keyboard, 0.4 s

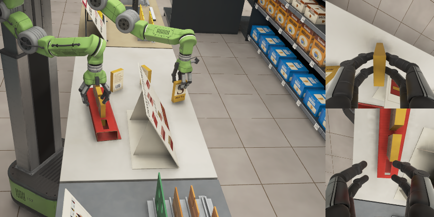R -207 907 1399, 0 100 1, 93 0 36, 55, tips 19 -35 147, 18 36 146, -18 35 147, -18 -35 147. L 182 965 1684, 0 100 0, 52 0 -85, 16, tips 18 15 146, 18 -17 146, -18 -17 146, -18 15 146. Base. Camera 1864, 5 55 83, 100 -9 0

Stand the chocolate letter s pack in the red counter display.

R> a18 f8 s107 e1 x1 L> a58 r32 s1 q6 x15
